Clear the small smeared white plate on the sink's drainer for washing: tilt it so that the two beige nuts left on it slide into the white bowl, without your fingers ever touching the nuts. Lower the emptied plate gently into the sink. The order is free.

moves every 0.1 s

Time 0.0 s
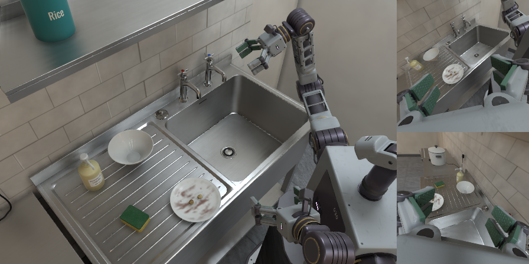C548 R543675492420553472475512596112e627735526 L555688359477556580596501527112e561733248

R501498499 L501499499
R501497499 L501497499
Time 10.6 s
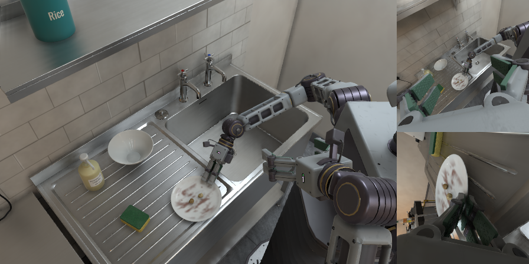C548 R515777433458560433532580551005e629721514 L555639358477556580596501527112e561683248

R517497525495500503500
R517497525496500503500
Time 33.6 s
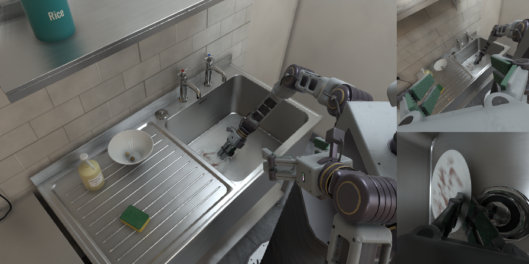C548 R539848517440572465562569537011e608714517 L555638359477556580596501527112e561683248

R501501499502500497510 L501499498
R502500500502501497505
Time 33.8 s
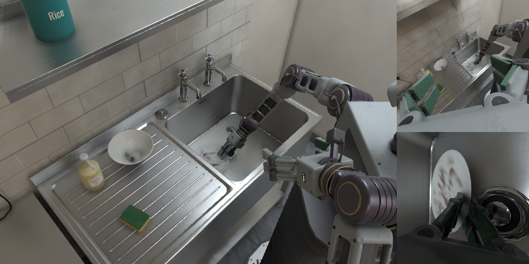C548 R539848517441573465563569537012e608713517 L555639359477556580596501527112e561683248

R503498500501501498512
R506495503
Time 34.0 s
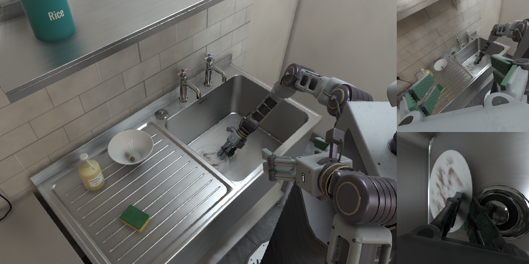C548 R539848517441574466564568537019e609713517 L554639359477556580596501527112e561683248

R512494506501501499509
R517491508
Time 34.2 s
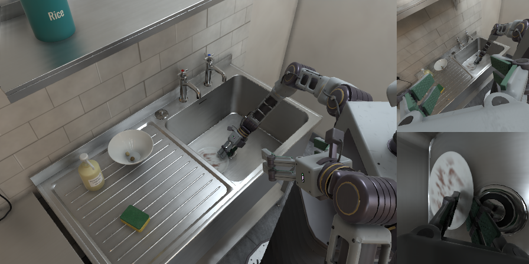C548 R541847518442574467564567537028e610711518 L554639359477556580596501527112e561683248

R518487509
R511482506
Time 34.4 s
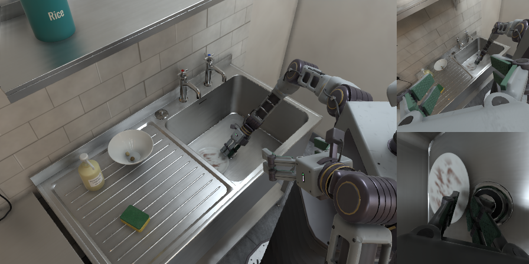C548 R545844520442574467565567537028e612708520 L555638359477556580596501527112e561683248

R505477502500499500524
R502465499501499499500
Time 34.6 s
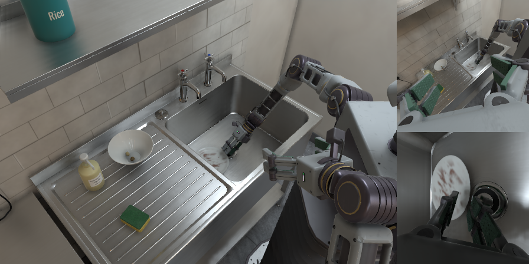C548 R546840521442574467565567537037e614704521 L555638359477556580596501527112e561683248

R501454499501500498537
R499447498
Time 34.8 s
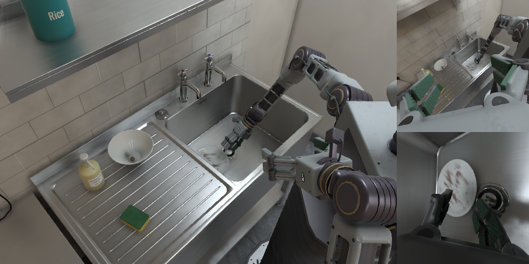C548 R546831521443576468566565538062e617694524 L554639359477556580596501527112e561683248

R497446496500499499534
R497446496500499499500
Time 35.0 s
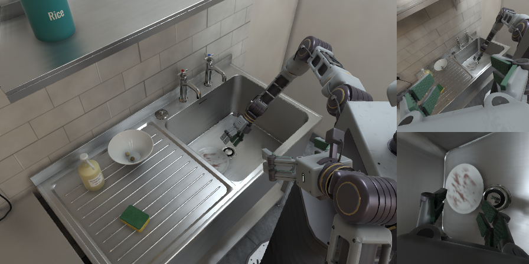C548 R545819520444576468566564538082e620684526 L555639359477556580596501527112e561683248

R496445496500500499530
R496446496500500499500
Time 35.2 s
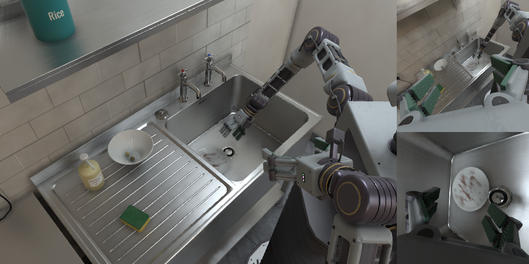C548 R544808520444577469567564538105e625675527 L555639359477556580596501527112e561683248

R496446496500499499500
R497447496500499499500
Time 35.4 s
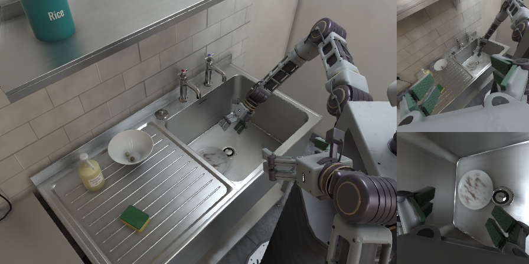C548 R543796519445578469568563538112e628666526 L555639359477556580596501527112e561683248

R497450496
R498461496500499499500
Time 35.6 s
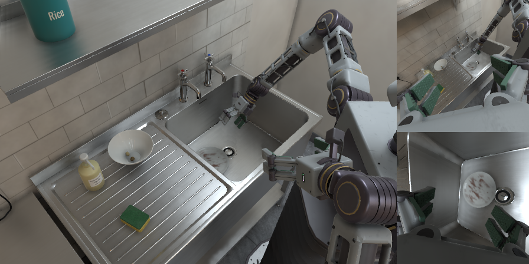C548 R542786519445578470568562539112e630657525 L555639359477556580596501527112e561683248

R499472497
R500486498
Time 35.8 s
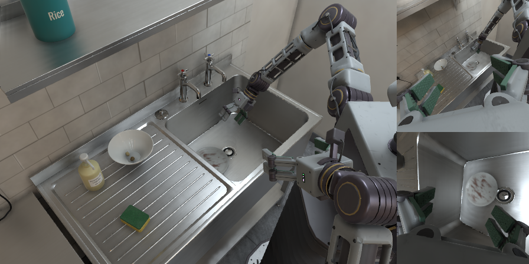C548 R542779518446579470568562539112e631652523 L555639358477556580596501527112e561683248

hold
hold
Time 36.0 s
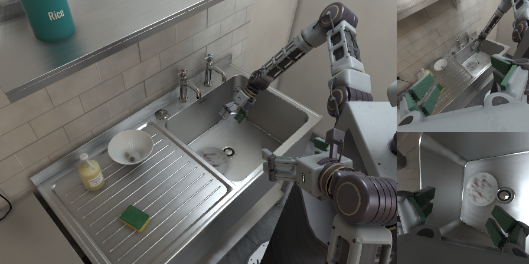C548 R542779518446579469568562539112e631651523 L555639359477556580596501527112e561683248

hold
hold
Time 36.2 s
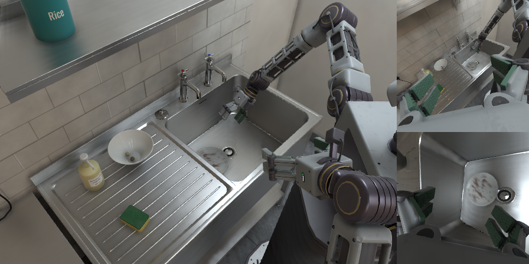C548 R542779518446579469568562539112e631651523 L555639359477556580596501527112e561683248

hold
R501498499
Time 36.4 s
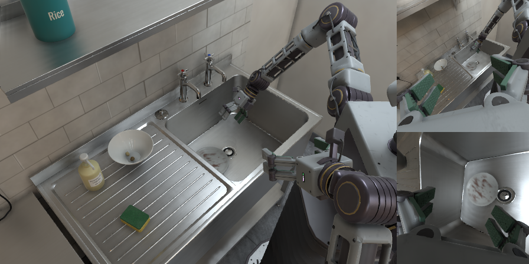C548 R542779518446579469568562539112e631651523 L555639359477556580596501527112e561683248

hold
hold
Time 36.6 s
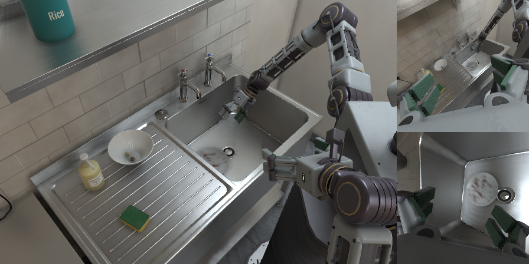C548 R542779518446578469568562539112e631651523 L555639359477556580596501527112e561683248

R501498499
hold
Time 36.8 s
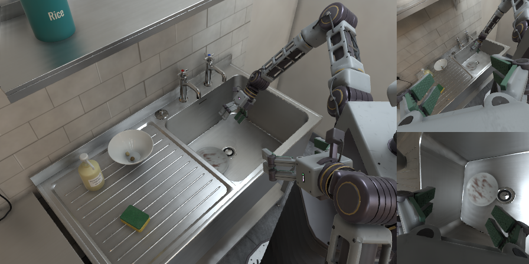C548 R542779518446578469568562539112e631651523 L555639359477556580596501527112e561683248

done
